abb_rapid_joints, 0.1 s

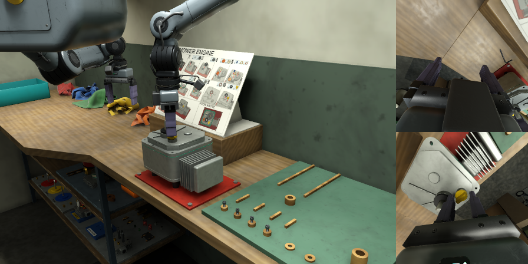R joints 88 22 -117 115 -65 -13 65, 345 -87 187, 0 1 -100, -90 -44 0, 36. L joints 40 -7 25 59 -78 -111 61, 590 229 193, 0 0 -100, 0 -100 0, 94. Torso joints 656. Base. Camera -512 -499 521, 88 34 -34, 34 -94 -4
T_ROB_R: MoveAbsJ [88.4,21.6,-117.3,115.5,-64.7,-13.1,65.3], vmax, fine, tool0;
T_ROB_R: g_MoveTo 35.8;
T_ROB_L: MoveAbsJ [40.4,-6.9,25.1,58.8,-77.8,-111.5,61.2], vmax, fine, tool0;
T_ROB_L: g_MoveTo 94.0;
Set_torso [656.3];
Set_base [0.0,0.0,0.0];

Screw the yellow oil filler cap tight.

T_ROB_R: MoveAbsJ [90.8,20.4,-120.1,115.9,-62.1,-11.8,36.9], vmax, fine, tool0;
Set_base [-0.1,-0.1,0.0];
